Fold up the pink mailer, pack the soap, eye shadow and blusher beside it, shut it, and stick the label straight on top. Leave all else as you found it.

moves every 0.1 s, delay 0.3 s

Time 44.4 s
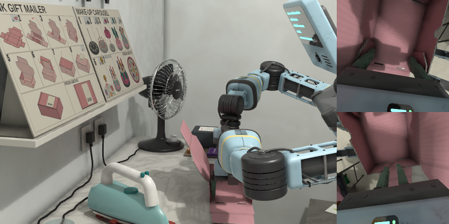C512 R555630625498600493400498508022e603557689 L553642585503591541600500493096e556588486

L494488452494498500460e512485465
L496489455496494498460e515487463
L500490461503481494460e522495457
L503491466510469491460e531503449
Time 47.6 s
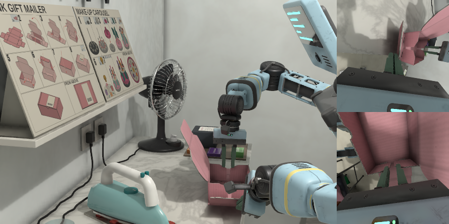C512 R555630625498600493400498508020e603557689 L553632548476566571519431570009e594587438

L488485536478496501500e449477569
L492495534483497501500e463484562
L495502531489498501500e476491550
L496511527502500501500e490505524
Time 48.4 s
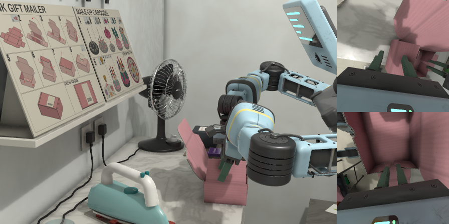C512 R555630625498600492400498508020e603557689 L543621574474591533513470594050e558578479

L495507506485495509500
L496505502475492511500e482479547
L498511500473492511500e485482553
R503507503 L498515498476493512500e489487547
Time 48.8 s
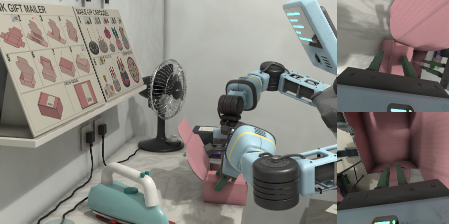C512 R555630625498600493400498508020e603557689 L542629580470581551517452586050e560588476

R503497502 L498516497481494513500
R502486502 L499519496488495512500
R501477501 L500519495496498510500
R500480499e504487499 L500514495
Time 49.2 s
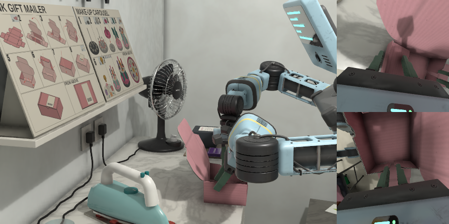C512 R555630625498600493400499508020e603557689 L541632581453587516512488599050e553581497

Re500493497 L500507496500500502500
R500499500 L500503499
hold
hold
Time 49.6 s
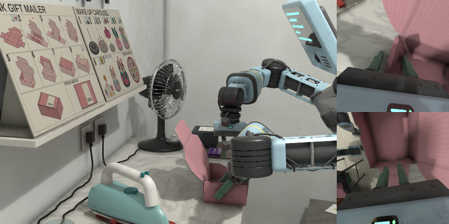C512 R556623626499600493400500508024e604554689 L541639579440580506509500600050e553583503

R512501510492516501476 L499501498500503499460
R524503521484532503500 L499501496500505500460
R529504527481539503500e560515548 L500500496499506500465
R529503526481539503500 L500500497499507500500
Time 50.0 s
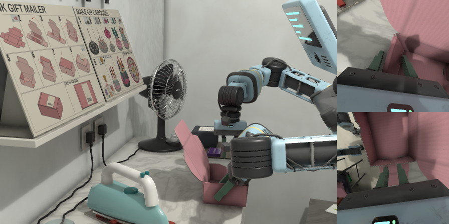C512 R556623626500600493400500508024e604553689 L541639579440580505509500600050e553583503

R527502525481539503500 L503501497499510500500
R527503526480539502500 L506502499499512500500
R527510525477536498500 L506507501499509501500
R525517523473533495500 L502513501500504502500
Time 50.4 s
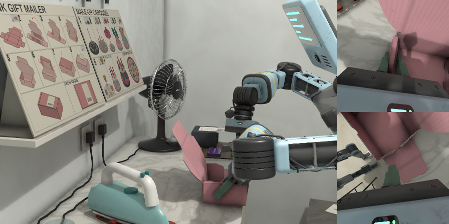C512 R567624636486595472418504557000e627560707 L541639578441580511517499599019e553583498

R524520522471531494500 L501520500500501501500e500507502
R523521523470531494500 L501521500499500500496e500509504
R523521524470530494500 L501521500e500511503
R520522523473528494500e560522482 L501520500499500500500e500511503
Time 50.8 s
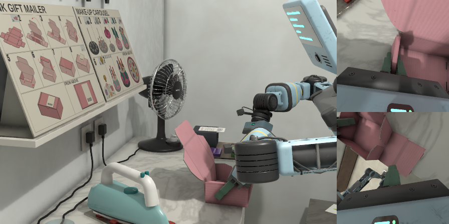C512 R578627646467582454458531585000e659574717 L542640577440578518529499596011e554584495

R511528517483518497500e531508490
R499534508494506499500e495496502
R486536494e464489513 L500520500500500501505
R478528481e451491514
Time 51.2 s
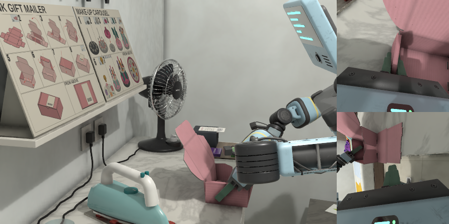C512 R589636657449563441500569573000e689586712 L542641577440578518529499596011e554584495

R483507481500500499500e468496508
R492486489500500499500e492498503
R497476495500499498500
R498476496500499498500
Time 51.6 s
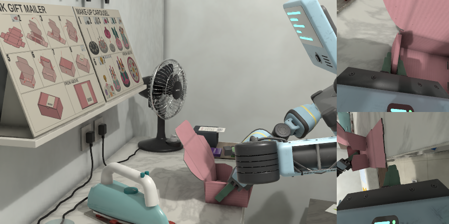C512 R585650655446560440504572569000e678583715 L542641577440578519529499596011e554584495

R497485498
hold
hold
hold
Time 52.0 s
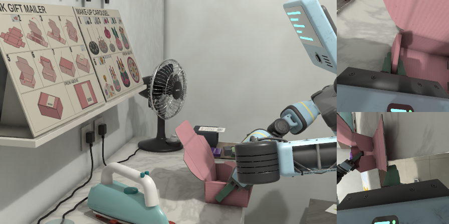C512 R583642651448561440505572569000e677582715 L542641577441578519529499596010e554584495

hold
hold
R497500500
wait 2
R498501500
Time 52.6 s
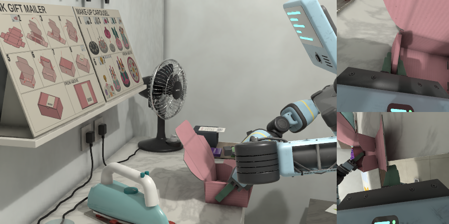C512 R583641651448561440505572569000e677582715 L542641577441578519529499596010e554584495

hold
hold
L500520500
L500522500
L500523500
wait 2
L500514500499500502490
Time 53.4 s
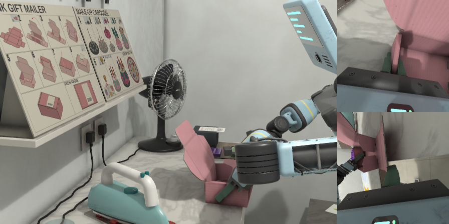C512 R582640651448561440505572569000e677582715 L542641577441578519529499596011e554584495

L500506500
L500502500
L500499500
L500499501
L500501501
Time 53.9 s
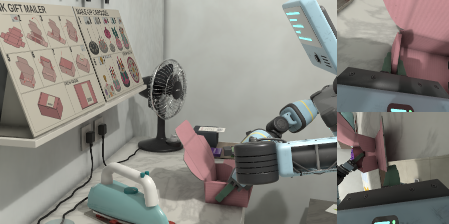C512 R582641651448561440505573569000e677582715 L542642577441579518529500596010e554584495

L500507501e500502502
L500513501e500504502
L500518501
L500522501
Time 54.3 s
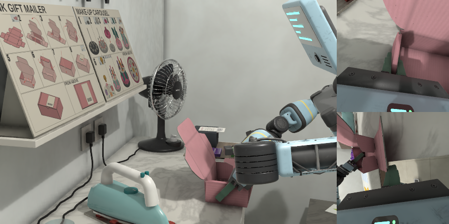C512 R582641651448561440505573569000e677582715 L542641577440578518528500596009e554584495

L500522500
hold
hold
hold
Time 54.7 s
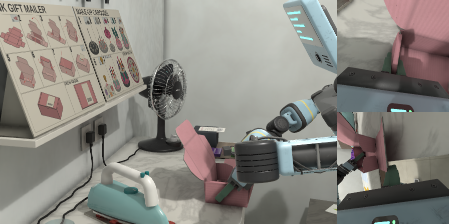C512 R582640650448561440505573569000e676581715 L542642577442579517528500596009e554583495

L500521500
hold
hold
hold
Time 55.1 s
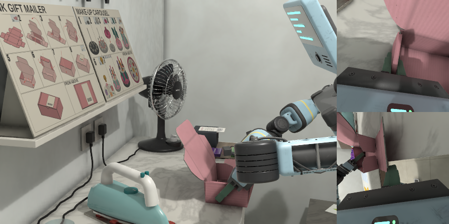C512 R582641651448561440505573569000e676581715 L542642577442579517528500596009e554584496

hold
L500522500
hold
hold
hold
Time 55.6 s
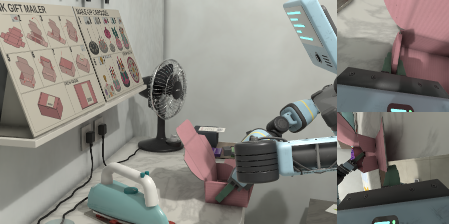C512 R582641651448561440505572569000e677581715 L542642577442579517528500596009e554584496

hold
hold
L500522500501501503509
L500522500501501503490
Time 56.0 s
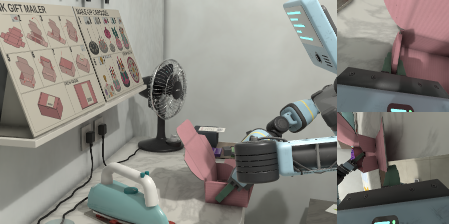C512 R582641651448561440505573569000e677581715 L542642577442579517528500596009e554584496

L499521500501500504497
hold
hold
hold
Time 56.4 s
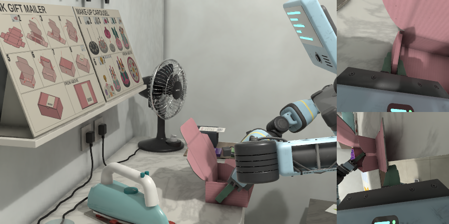C512 R582641651448561440505573569000e677581715 L543642577443580517529500596010e554584495

hold
R494498501 L499517500
R489494502500500499500 L499514500
R486492502 L499510500
R487493502500499499500 L499507500
R491496501 L499507501
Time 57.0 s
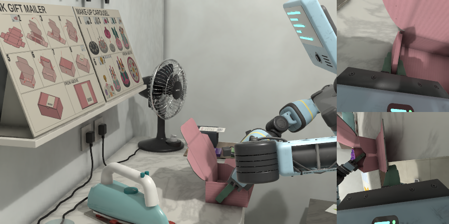C512 R582640651448561440505573569000e676581715 L543642577443580517529500596009e554584496

hold
hold
hold
R486489499501499498540 L499508501502501503495
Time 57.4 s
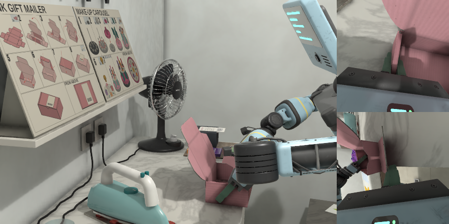C512 R577637651449561439505572569000e672581716 L543642577442580516528501596009e554584496

R472477496504498495540 L499507501
R467471490511499493540 L499506502501503503500
R469472486517502492536
R470474480521504492500
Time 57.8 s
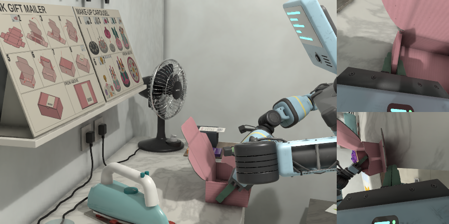C512 R574634651451563439506572570007e670581716 L543642577442580515525500597009e554584496

R471477476523505492500e430467485 Le501505492
R475483473521504493500e433465479
R479491473517503495500
R483499474512502497500
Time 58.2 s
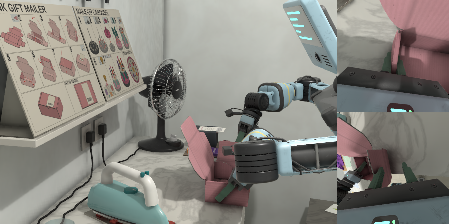C512 R562622644460581458515551585050e649574716 L543642577442580517528500596010e553584496

R486505475506502499500
R488513478495500503500
R488519482486498507500
R489522485482498509500 L499506501
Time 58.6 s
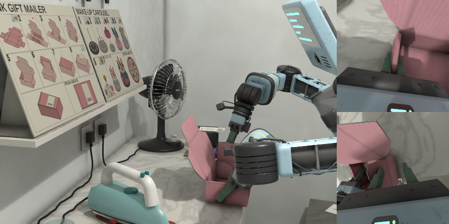C512 R554619632464591479521529593050e623562706 L543642577442580517528500596010e553584495

R491522486486498508500e505521506
R494514491503501505500
R495506497520505502500
R497506500528508501500
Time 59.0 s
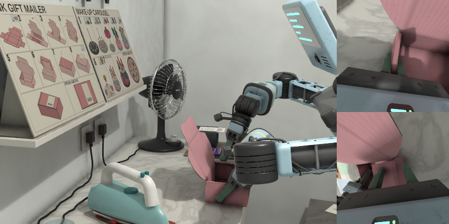C512 R550627625457582462515548586050e621568705 L543642577442580516527501596010e553584496

R498510502529508502500e460480464
R499514503526507503500e463486463
R500515504522506505500
R501518505514504507500
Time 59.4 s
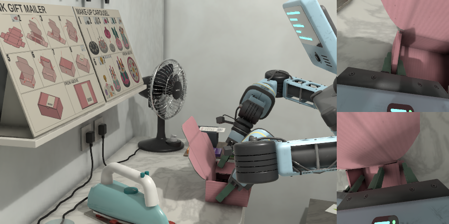C512 R549630623452587489520524595050e611566699 L543642578442579517528500596009e554584496

R501519505506502508500
R501513504502501505500
hold
hold
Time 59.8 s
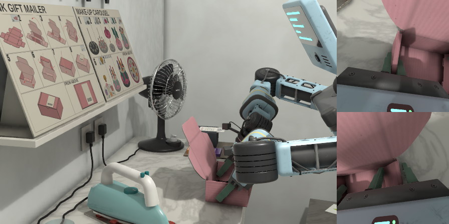C512 R549637625444582515526500596050e599563687 L543642578442580517529501596009e553584496

hold
R500501503500500499460 L498505499501500502500
R501501505500500500460 L499503499
R501501506500500500465 L499502500500500501500
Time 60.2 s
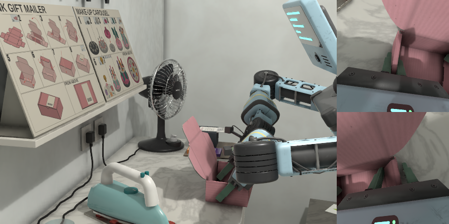C512 R549639625442580516527500596050e598566686 L543642578442579517529500596009e554584496

R499501508 L498501501499499500500
R489501513501499500500 L490500507e499498509
R478500517502498500500 L480500515500498501500e498497513
R472500518501498500496 L476500518501497500500e498498516
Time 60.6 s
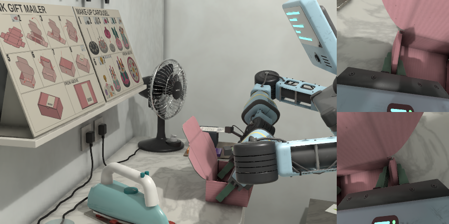C512 R549639627442580515527502596020e599566688 L543642578442580517529500596009e554584496

R471500518501498500500 L476500518501497500500
R472500517501497500500e503497503 L477500518500497501500
R474500516500498500500e501497501 L479500517
R484506510500499501500 L487500511501499501500
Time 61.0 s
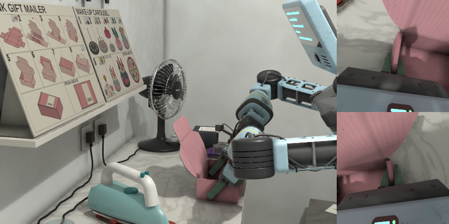C512 R540639634441580514524501597009e603566691 L535642584442580515526501597009e553583501

R494513503 L495500504
R499518500501500502500 L499499501501500502500
R501521500
R501521500500501501500
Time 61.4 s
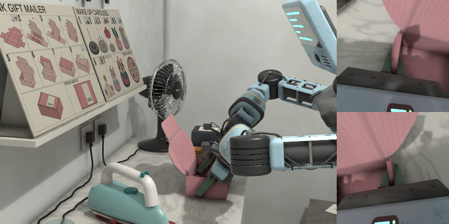C512 R531639639440579512521500598009e604566692 L528642589443581513523501597009e552583507

hold
hold
hold
R501509501500500500540 L499496502502500504540
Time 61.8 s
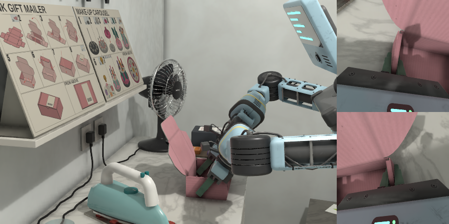C512 R531641639439578513521500598009e603568692 L528642589443581512522501597009e552583507

R501498501500500499540e500495499 L501493502502499504540
R503490501501501501540 L504489500502499504540
R507480498500501501540 L509482497501499500540
R515466496498500491530e510492508 L516466495498499490540e500495497
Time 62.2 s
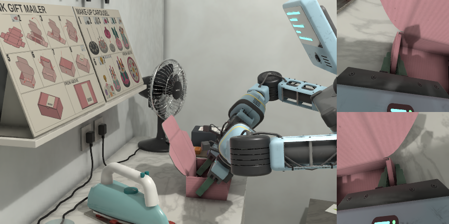C512 R531641639441580512521500598023e603568692 L528641589442580513522500598020e552583507

R522455497497499481500e511491509 L521453493495501481529e500470495
R526463507498489475500e515490510 L513459486495511483500e502465481
R526477519500478473500 L500470477496521490500
R526488528502471474500 L492481471497527493500
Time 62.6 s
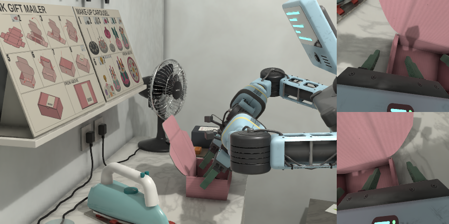C512 R536630638448585511521500598075e606564694 L533630588449585511521500598078e552581506

R527493536503466477500 L489481469498530495500
R529497543503464480500 L488481468499531495500
R530502552503461487500e532507521 L488480466498533495500
R531507558502459494500e543511525 L489482467498532496500
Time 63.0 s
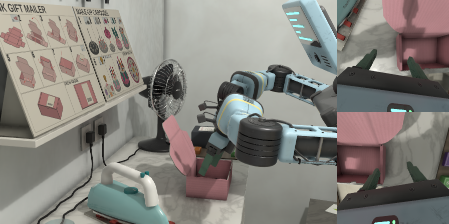C512 R547621647481598502487495599075e613561699 L533618578467592519550500587085e554571493

R531509561501459496500e547514524 L493488479499521498500
R530509560501460497500e545513519
R528511558501463497500
R526515555501466498500
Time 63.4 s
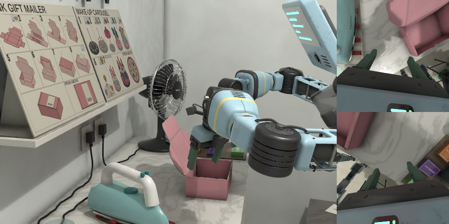C512 R559622671496600500434498575075e627564708 L528610564484594530583496556085e559571477

R523521548501474498500
R519525541501483499500
R511518526500491500500
R505507510
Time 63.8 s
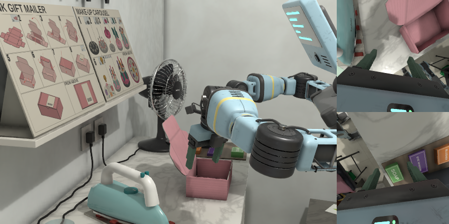C512 R571627695500600500405500532075e645570715 L528609564485594530584496553085e560571476

hold
R500500499501500500500
hold
R499501500
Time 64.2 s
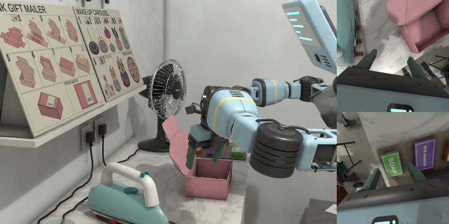C512 R575633704500600499402500521075e652574716 L528609564485594530584497554085e560571476

R500507500
R501515500500499500500
R501520501
R501520501500499500500
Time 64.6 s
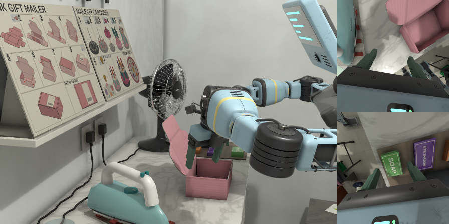C512 R575634704500600500402500521075e652574716 L528609564485594530584497554085e560571476

R501513501500499500500
R500505500
hold
hold
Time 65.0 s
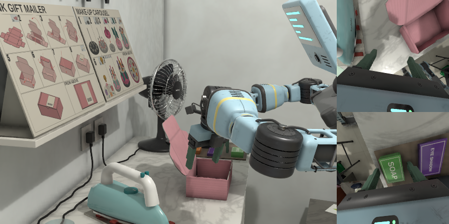C512 R576642704500600500402500520075e652576716 L528609564485594530584497554085e560571476

hold
hold
R501499500
R502499500
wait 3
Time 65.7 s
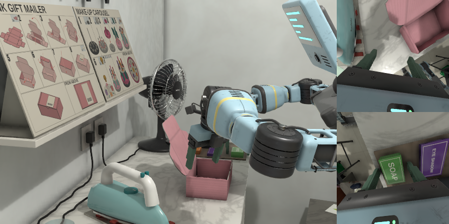C512 R576642704500600500402500519075e652576716 L528609564485594530584497554085e560571476

R500500500500500500472
hold
hold
hold
hold
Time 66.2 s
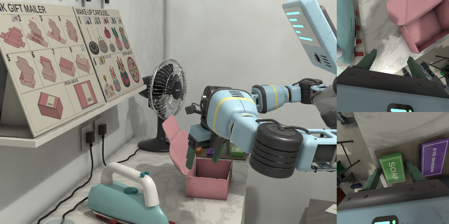C512 R576642704500600500402500519065e652576716 L528609564485594530584497554085e560571476

hold
R499494500500500500496
R499480500e499493500
R495467493500502500500e495489500
R487459476500508500500e485486496
R480462459500517500500e471485494
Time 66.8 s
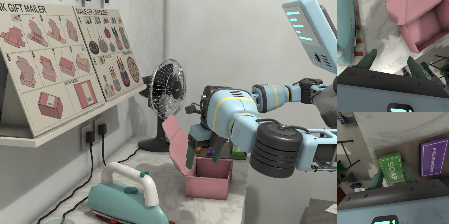C512 R576641704500600500402500519050e652576716 L528609564485594530584497554085e560571476

R474473449500528500500e463484491
R472485444500536500500e457483487
R471491442500540500500
R471492441500541500500
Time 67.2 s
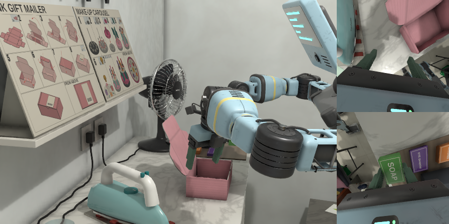C512 R571626695500600500405500532050e646570715 L528609564485594530584497554085e560571476

R470492442500542500500
R470493442499541501500e453487470
R471496441499539501500e456487467
R473499441500538500500e457487462
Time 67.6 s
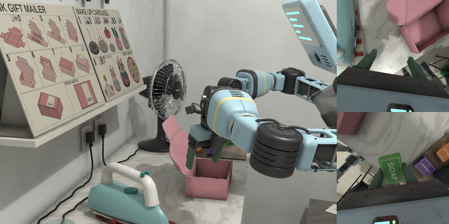C512 R559621670500600501437500578050e627564708 L528609564485594530584497554085e560571476

R473501440500537500500
R475504444500531501500
R482508452500518501500
R490509466500507501500
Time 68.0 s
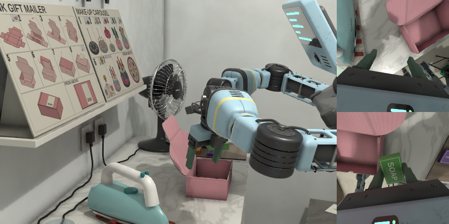C512 R547619644501600500491500600050e607558693 L528609564485594530584497554085e560571476

R496505483
hold
hold
hold
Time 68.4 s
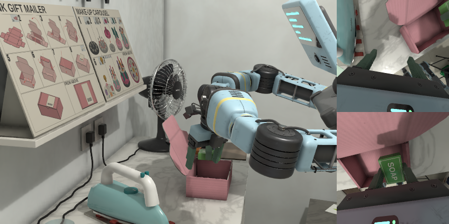C512 R539622624500600501521499598050e594559678 L528609564485594530584497554085e560571476

hold
R500517500e497505498
R499533500e495513498
R499541500e495517499
